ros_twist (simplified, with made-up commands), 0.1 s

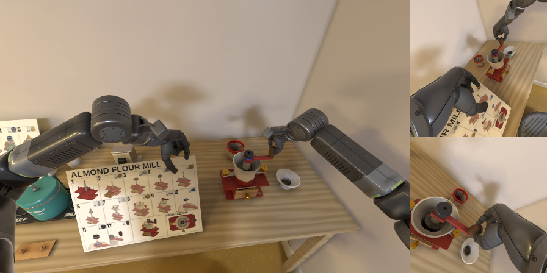R 611 -121 237, 5 -8 -100, 94 35 2, 9, tips 12 32 123, 16 66 125, 6 45 63, -10 43 56, -22 41 51. L 385 171 329, -8 -25 -97, -96 27 1, 27, tips 15 -18 125, 15 -76 125, 6 -44 74, -10 -41 66, -21 -40 59. Base. Camera 80 22 693, 75 19 -63, 24 -97 0

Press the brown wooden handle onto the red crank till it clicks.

right_twist: {linear: {x: 0.000, y: 0.000, z: 0.000}, angular: {x: 0.00, y: 0.00, z: 0.00}}
right_gripper: {position: 0.000}
right_thumb: {thumb_x: 0.000, thumb_y: 0.000, thumb_z: 0.000}
right_index: {index_x: 0.000, index_y: 0.000, index_z: 0.000}
right_middle: {middle_x: 0.000, middle_y: 0.000, middle_z: 0.000}
right_ring: {ring_x: 0.000, ring_y: 0.000, ring_z: 0.000}
right_little: {little_x: 0.000, little_y: 0.000, little_z: 0.000}
left_twist: {linear: {x: 0.000, y: 0.000, z: 0.000}, angular: {x: 0.00, y: 0.00, z: 0.00}}
left_gripper: {position: 0.027}
left_thumb: {thumb_x: 0.000, thumb_y: 0.000, thumb_z: 0.000}
left_index: {index_x: 0.000, index_y: 0.000, index_z: 0.000}
left_middle: {middle_x: 0.000, middle_y: 0.000, middle_z: 0.000}
left_ring: {ring_x: 0.000, ring_y: 0.000, ring_z: 0.000}
left_little: {little_x: 0.000, little_y: 0.000, little_z: 0.000}
cmd_vel: {linear: {x: 0.000, y: 0.000}, angular: {z: 0.00}}
